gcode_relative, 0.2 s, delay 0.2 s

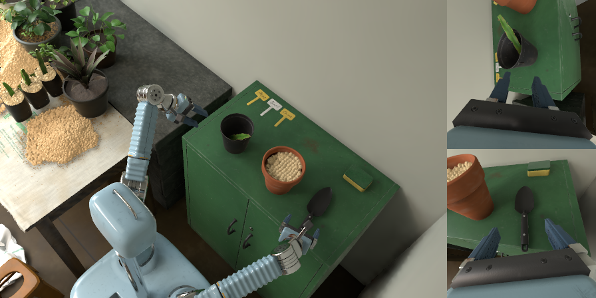R 464 -323 971, 79 22 -57, 27 -96 0, 94. L 476 199 1067, 59 -44 -68, -67 20 -71, 46. Camera -187 -512 2332, 42 37 -83, 71 -71 4

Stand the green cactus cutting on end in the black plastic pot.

T2 G91 G1 X15.0 Y-33.7 Z2.0 A-9.2 B6.0 C3.9 S46.3
